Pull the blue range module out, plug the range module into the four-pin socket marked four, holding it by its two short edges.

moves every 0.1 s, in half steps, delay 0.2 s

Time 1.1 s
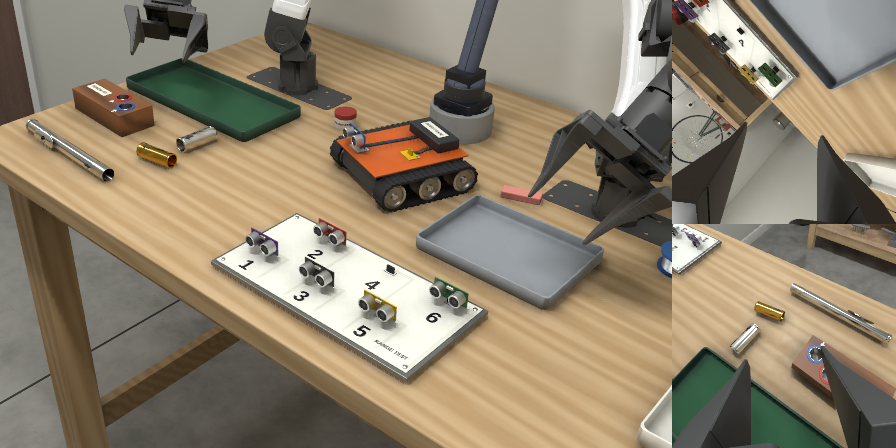C534 R436628550493565424400491502075 L562627440435564459576553462075

hold
L492494506502504496500
L478486517504510492500
L461476536507518486500
L446462553508526480500
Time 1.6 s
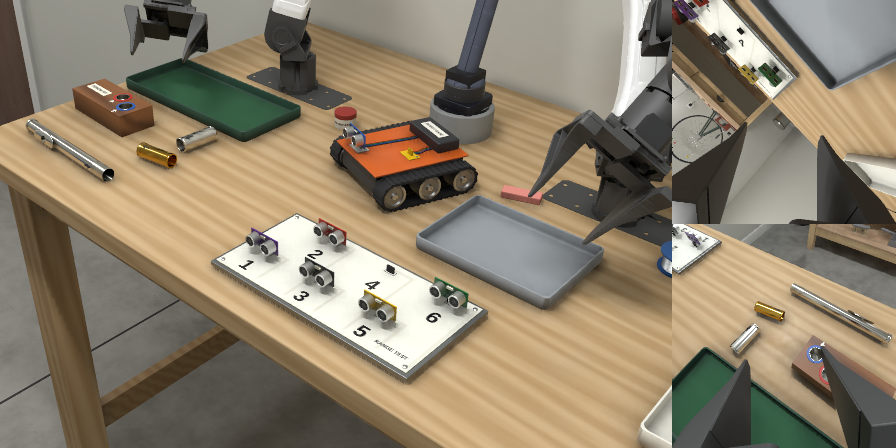C534 R436628550493565424400491502075 L562627440435564459576553462075

L440460569510532472500
L439468589513536462500
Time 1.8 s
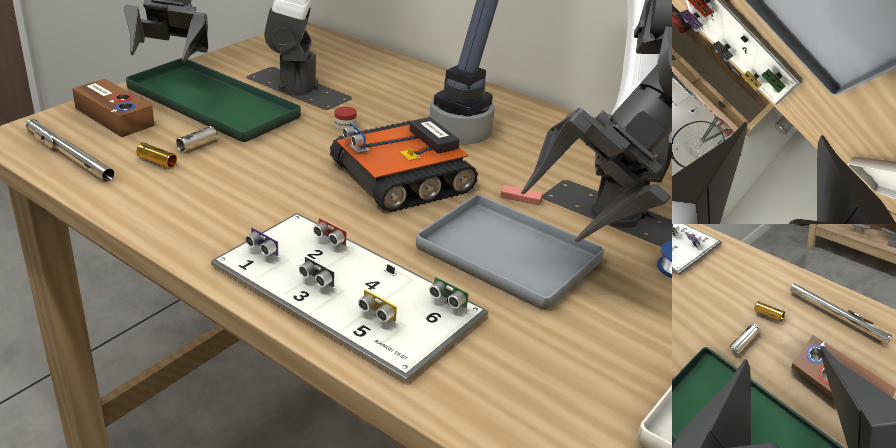C534 R436628550493565424400491502075 L560627443434566464575552459075

L442488604518538455500
L446510613518536447500
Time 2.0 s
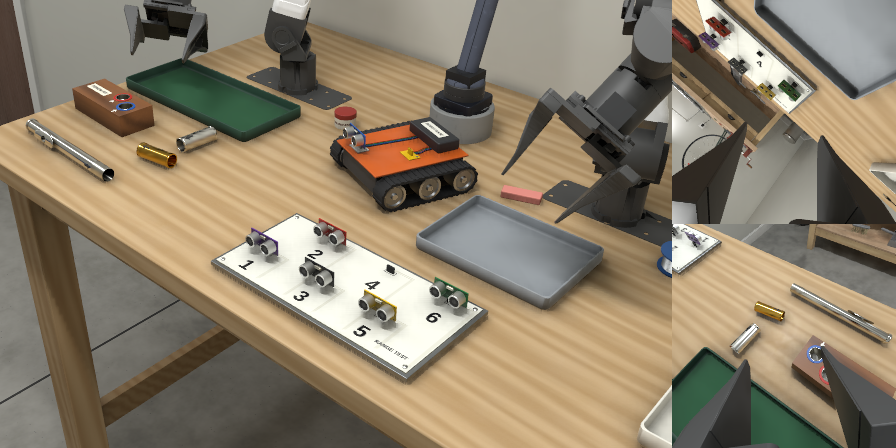C534 R436628550493565424400491502075 L554623447433568470572549451075

L452526616516534441500
L455534617511532437500
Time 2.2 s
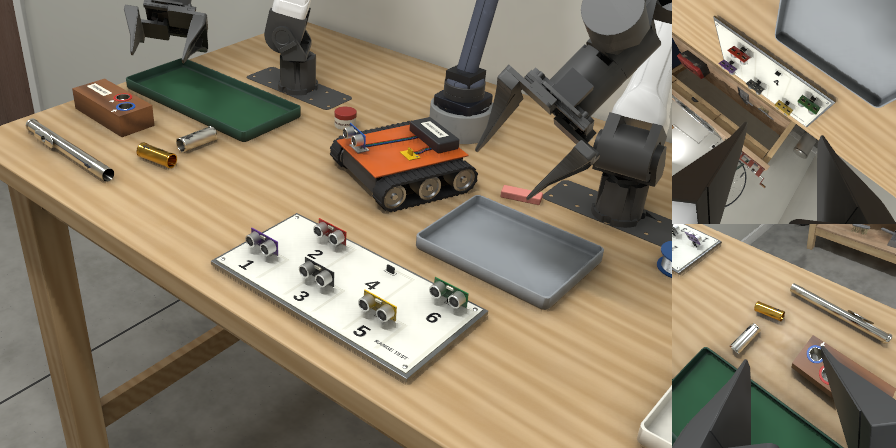C534 R436628550493565424400491502075 L549620452434572478569546444075

L454532615503530440500
L450524615497528445500
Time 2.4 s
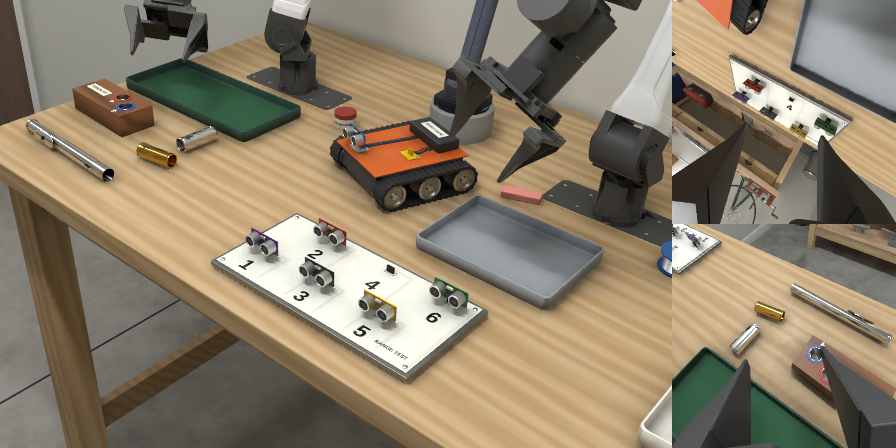C534 R436628550493565424400491502075 L543621462440580490566541437075

L442518618489526452500
L437512622484524458500
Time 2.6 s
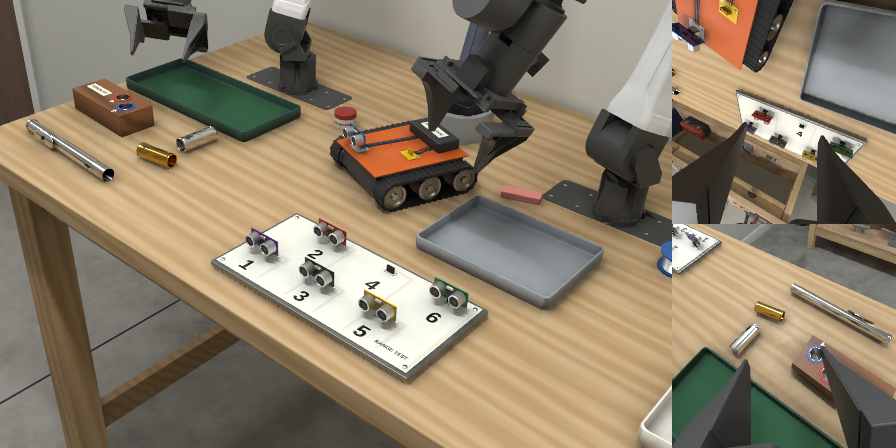C534 R436628550493565424400491502075 L538624474455589501562532428075

L437510622478522464500
L440510619474522469500
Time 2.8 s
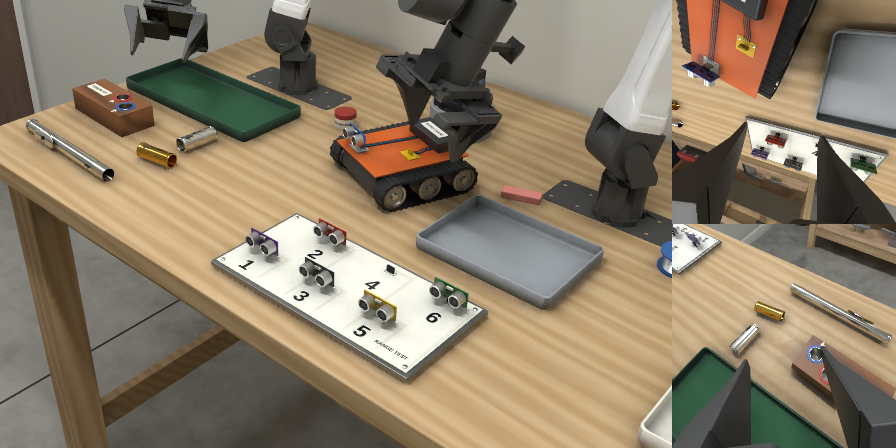C534 R436628550493565424400491502075 L533626484467594504557524421075

L452514604473518475500
L467516584474512479500
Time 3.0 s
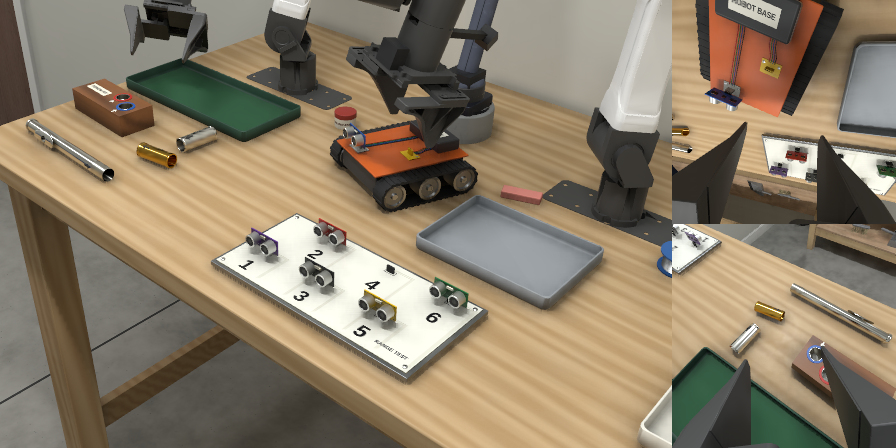C534 R436628550493565424400491502075 L527626494475597503551516416075

L482518560477506484500
L491514540482502488500
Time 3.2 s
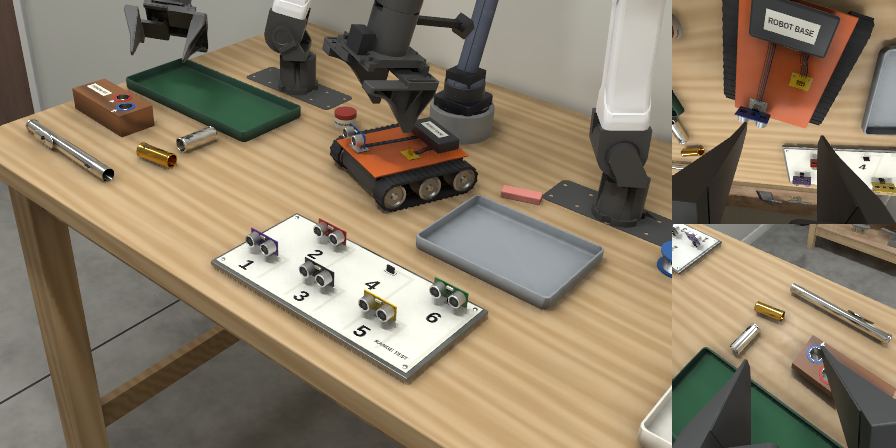C534 R436628550493565424400491502075 L521627504480598500545509411075

L496510522487500492500
hold
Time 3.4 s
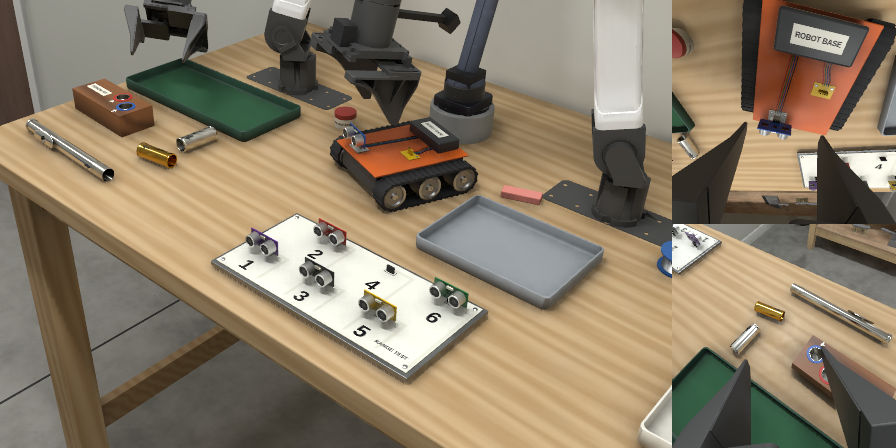C534 R436628550493565424400491502075 L519629511484599496542503409075

hold
hold
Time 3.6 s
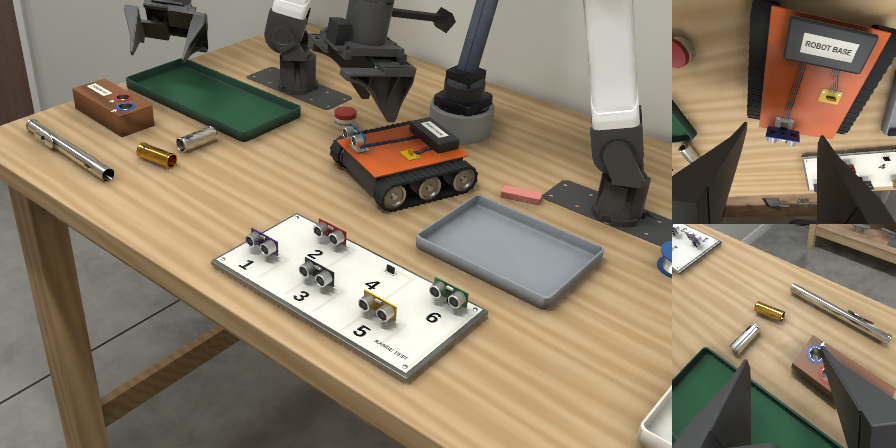C534 R436628550493565424400491502075 L519630513486599493541499409075

hold
hold
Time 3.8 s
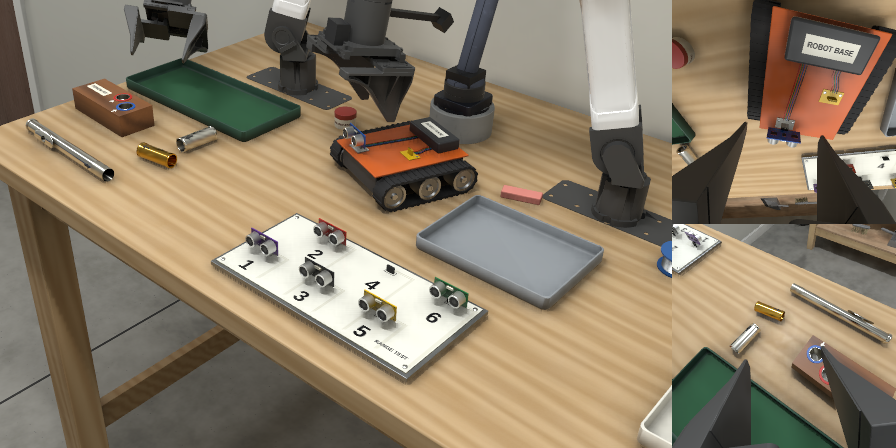C534 R436628550493565424400491502075 L519630513487599492541498409075

L497502502498500497487
L498508501506502487500
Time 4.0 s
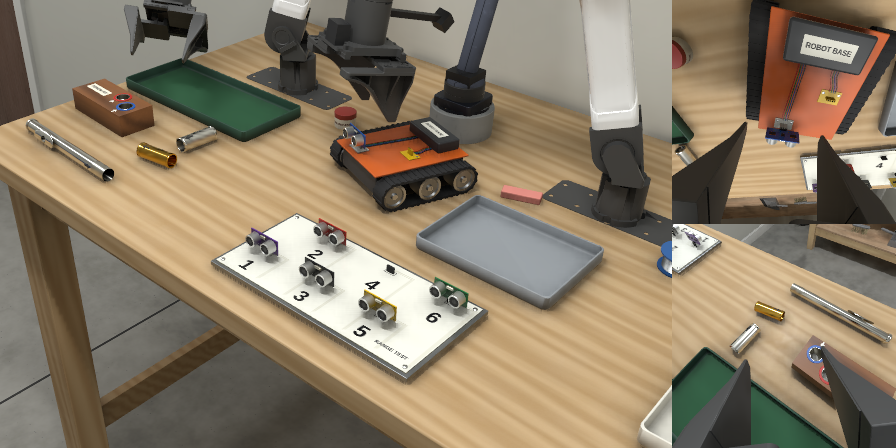C534 R436628550493565424400491502075 L519630513487599491541497409075

L498518497513504477500
L479536487518502473500
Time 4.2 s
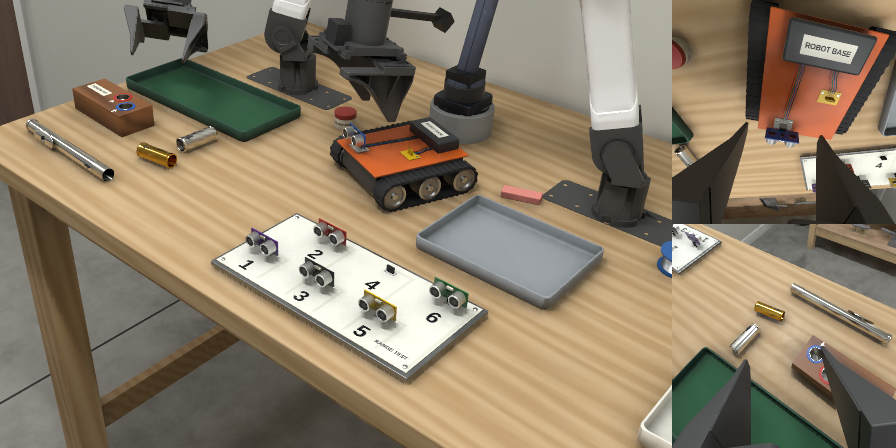C534 R436628550493565424400491502075 L519630513487599491541497409062

L463550477518498473500
L454550475
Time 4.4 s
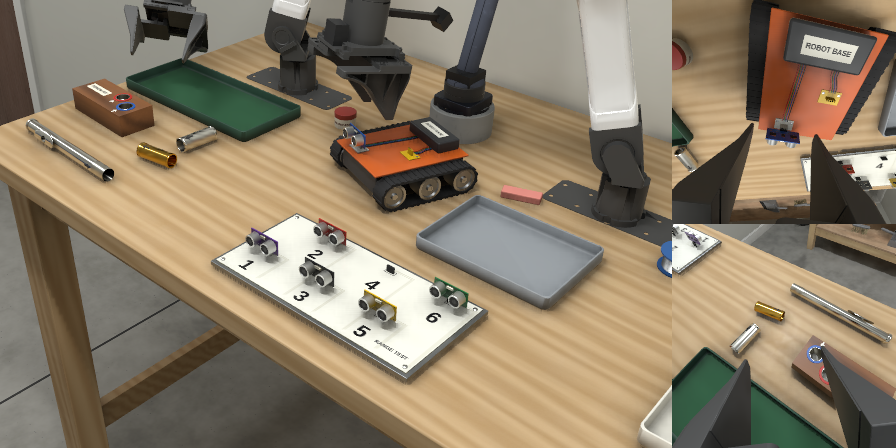C534 R436628550493565424400491502075 L519630513490599492541497409062

L457544483
L471530493508502494500
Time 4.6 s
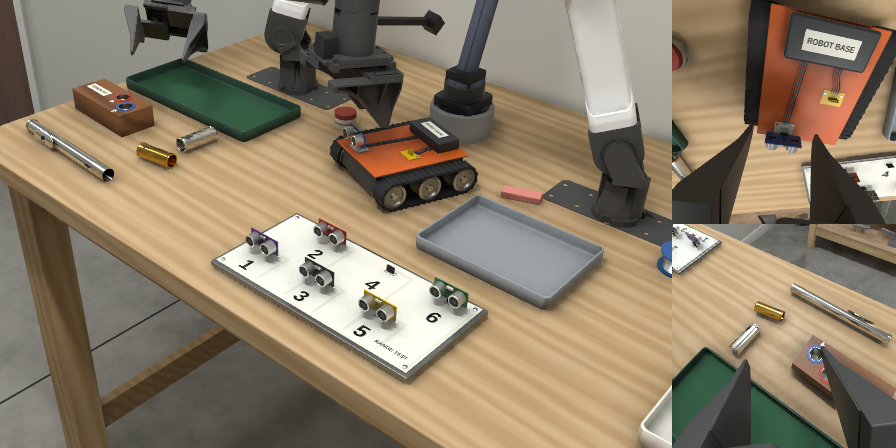C534 R436628550493565424400491502075 L517633512497600496542498409062

L482520498506502498500
hold
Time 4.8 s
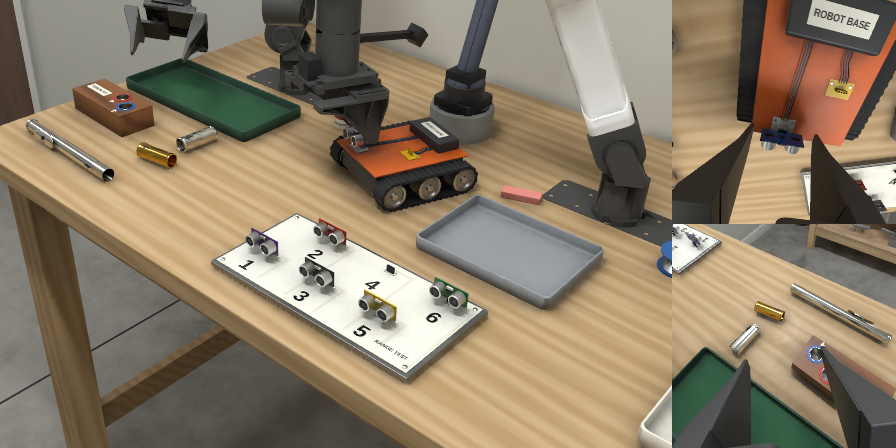C534 R436628550493565424400491502075 L513637509501600498543498410062

hold
L487508499
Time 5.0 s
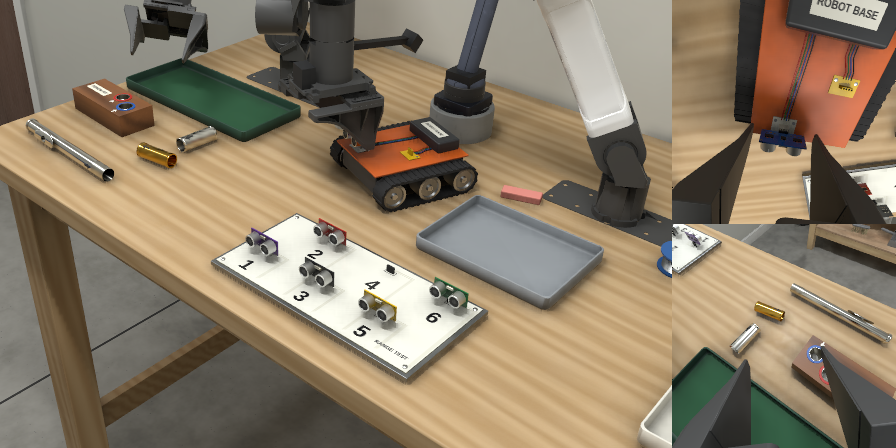C534 R436628550493565424400491502075 L513639509503600499542498409062

hold
hold
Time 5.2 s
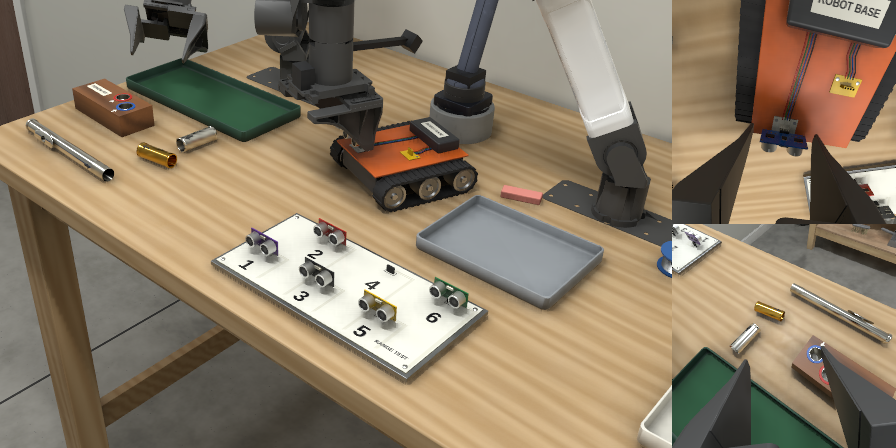C534 R436628550493565424400491502075 L512639509502600499542498409062

L493506500502500499493
L496504501
L497504499
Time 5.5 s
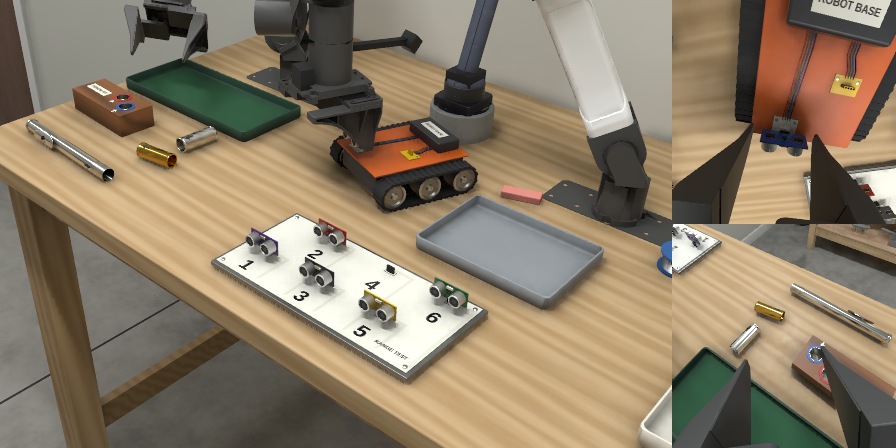C534 R436628550493565424400491502075 L512639509502600500542499409062

L497504499500500500493
hold
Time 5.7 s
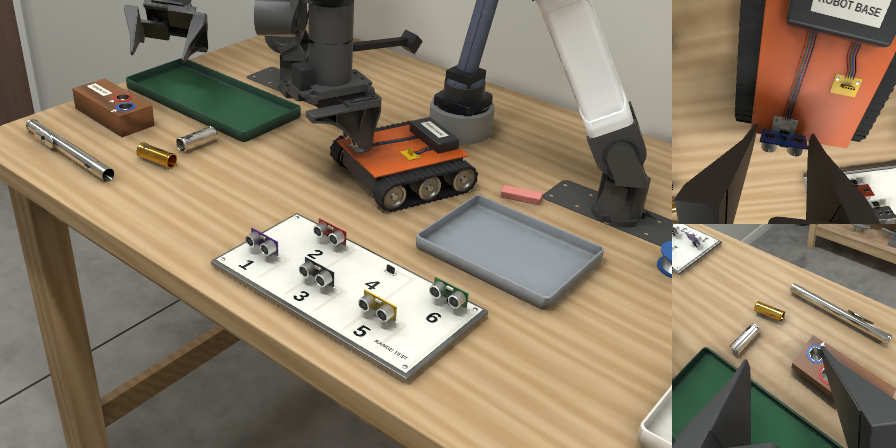C534 R436628550493565424400491502075 L512639509503600500542499409055

L497504499500500500493
hold
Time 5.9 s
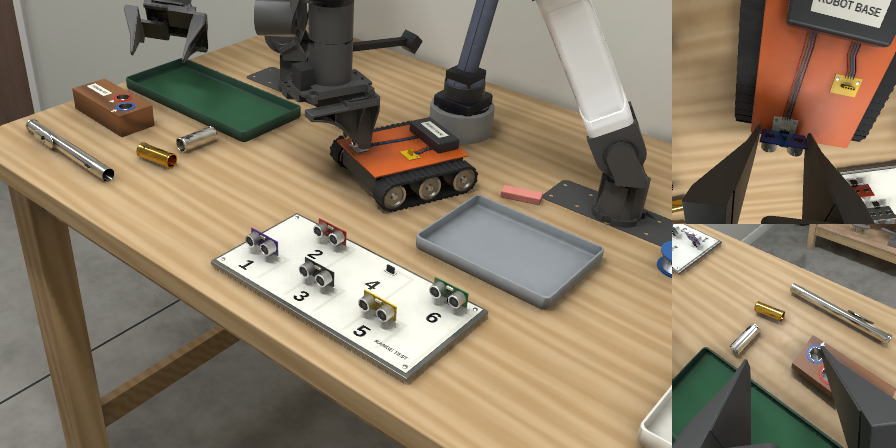C534 R436628550493565424400491502075 L512639509502600500542499409048

L496504501502500499493
hold
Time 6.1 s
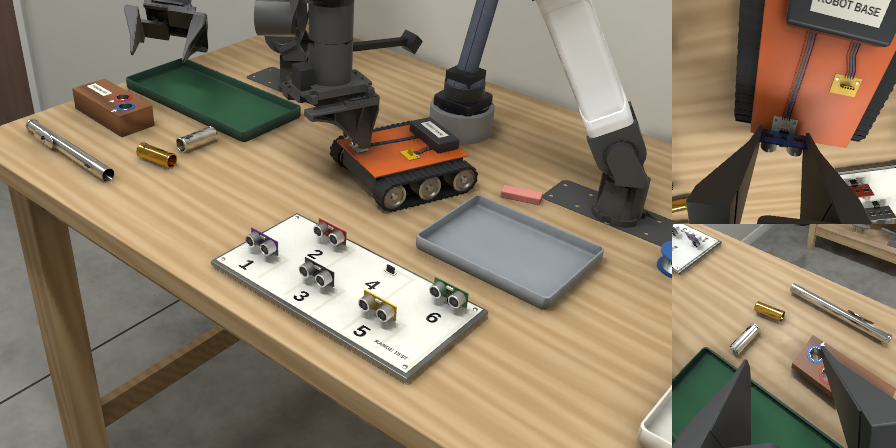C534 R436628550493565424400491502075 L512639509502600499542498409044

hold
L496490501501500502500
L497478502502500503500
L496466505503500505500
L497456507504500507500
L496448508506500508500
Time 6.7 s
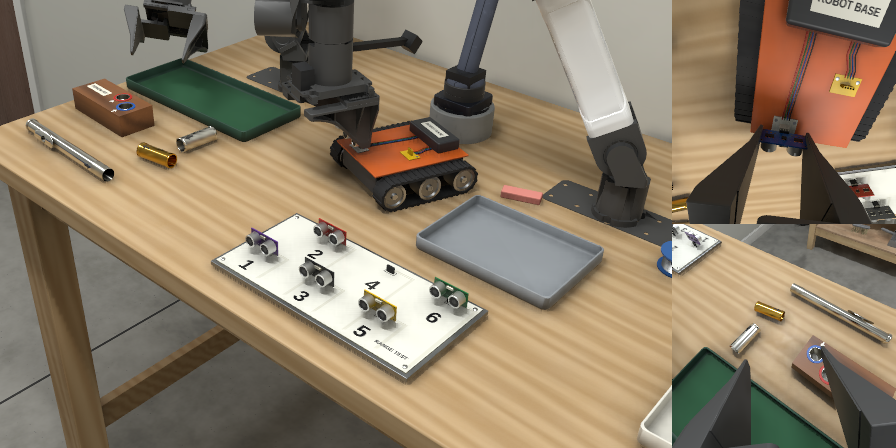C534 R436628550493565424400491502075 L513639509503600499542498409044

L497442509
L497438507
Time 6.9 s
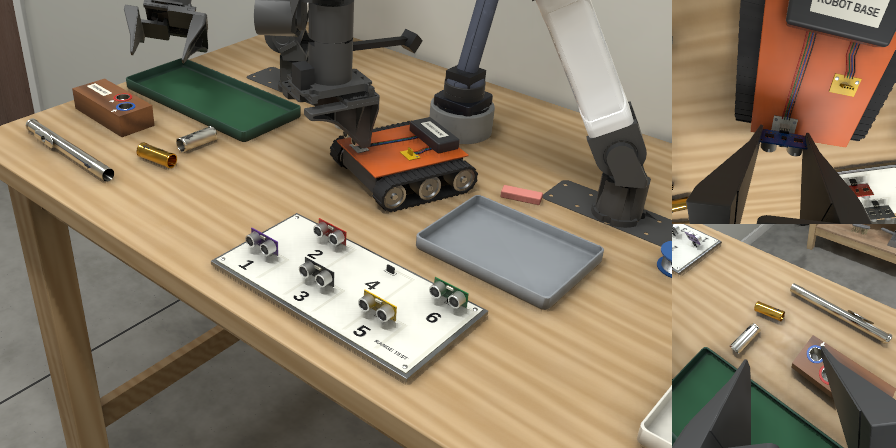C534 R436628550493565424400491502075 L513638509503600500542498409044

L501442504
L503454501502500503500
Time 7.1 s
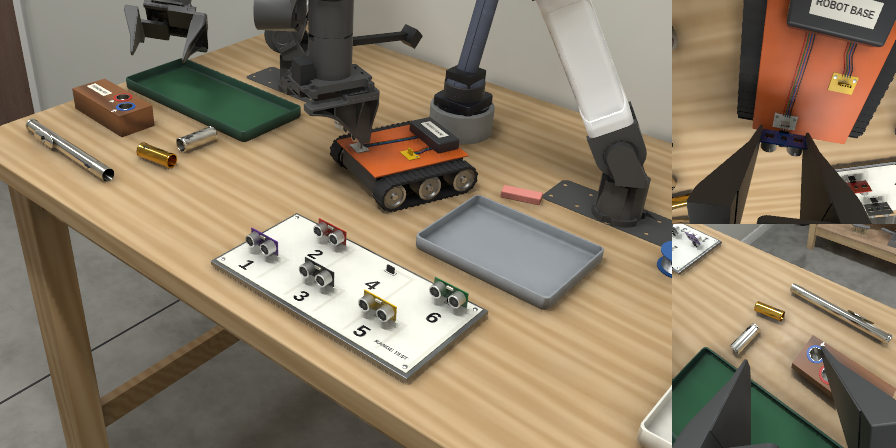C534 R436628550493565424400491502075 L512636509502600500542499409044

L504466499500500500500
hold
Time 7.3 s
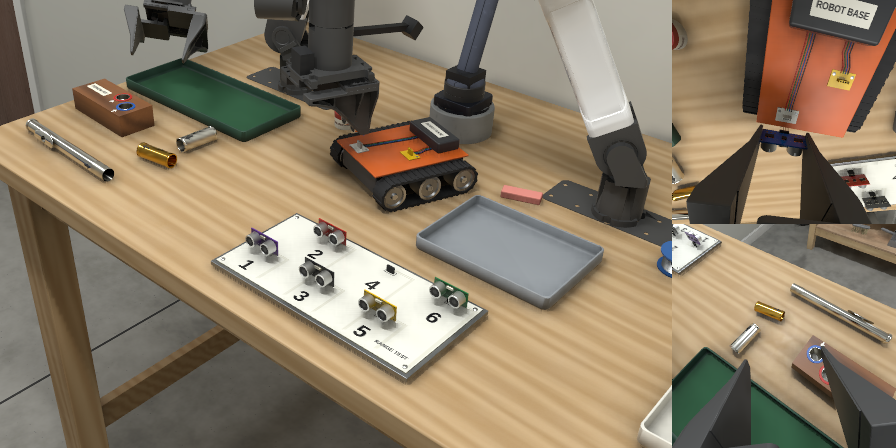C534 R436628550493565424400491502075 L512633509501600501542500409044

L502480499
hold
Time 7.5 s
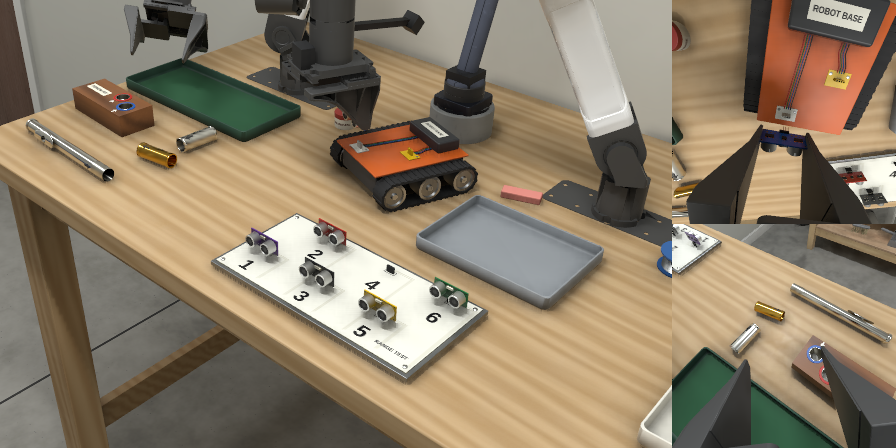C534 R436628550493565424400491502075 L512632509501600500542500409044

hold
L499486484501500504500
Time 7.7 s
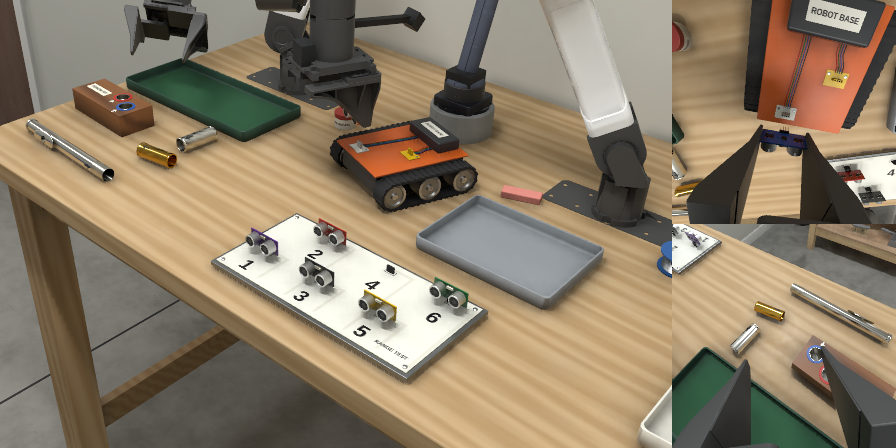C534 R436628550493565424400491502075 L513631509502600500542500409044

L500484464500498507500
L504482437500494507500
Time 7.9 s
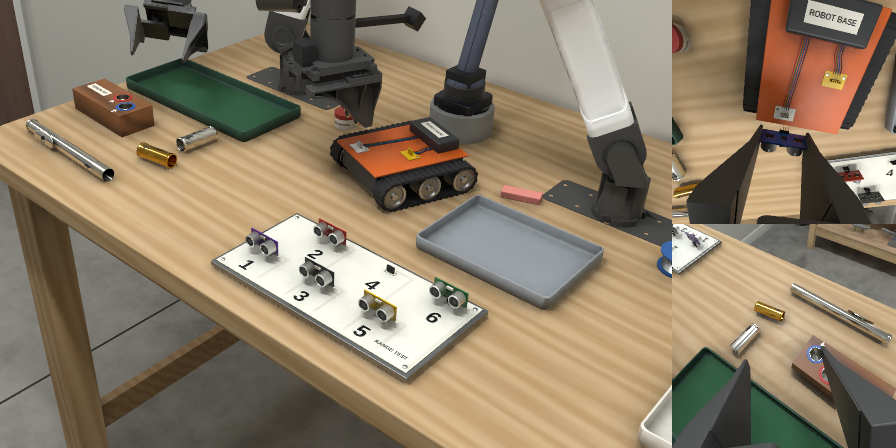C534 R436628550493565424400491502075 L513631509502600500542499409044

L510480411500490507500
L518480390500486507500
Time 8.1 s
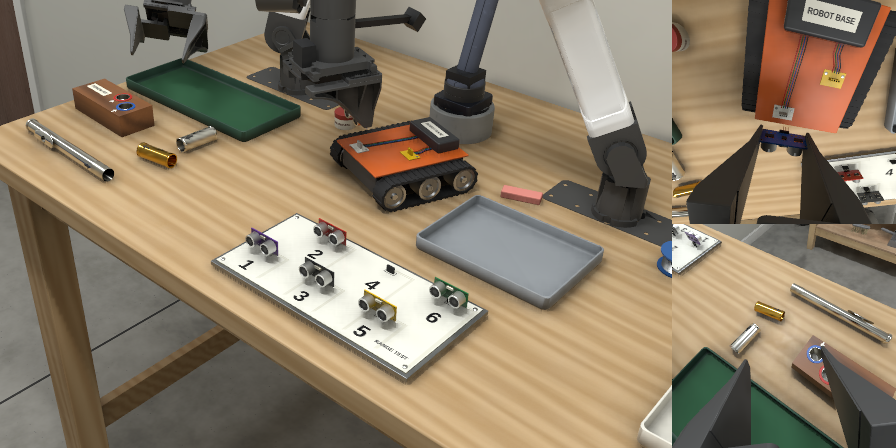C534 R436628550493565424400491502075 L513631508502600500542499409044

L522484377499484506500
L520488371499482506500
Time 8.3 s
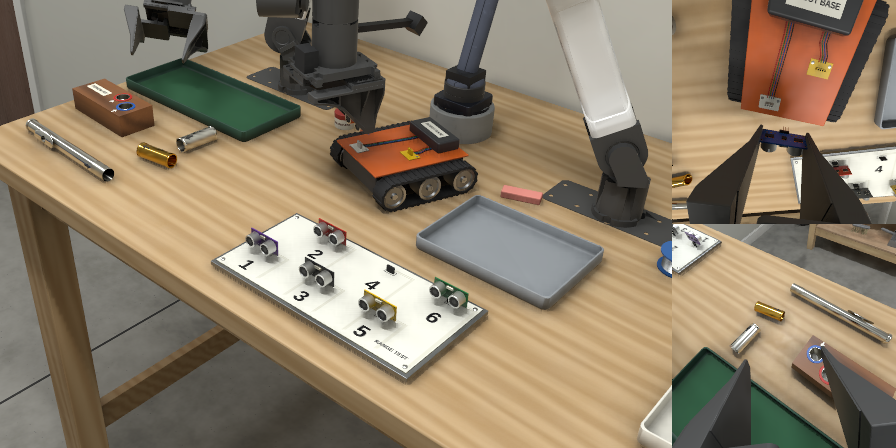C534 R436628550493565424400491502075 L513630501501600500546500411044

L519498370498482504500
L517518371499482498500
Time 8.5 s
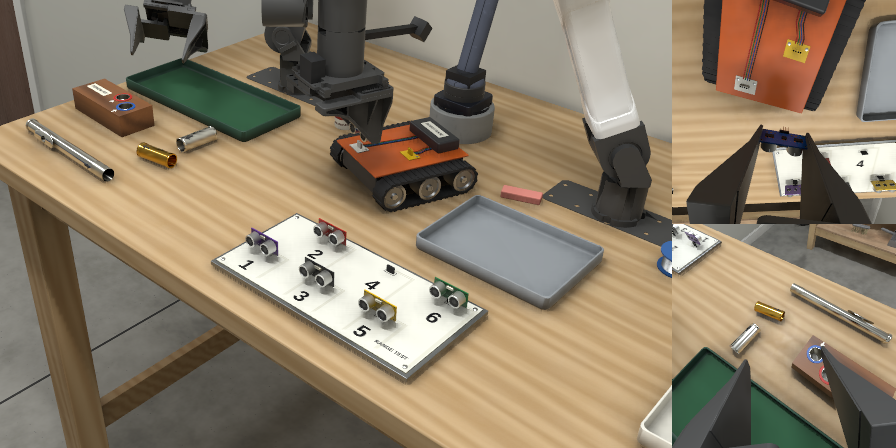C534 R436628550493565424400491502075 L515629492501600500551500414044

L518536372498482494500
L513540371498484497500
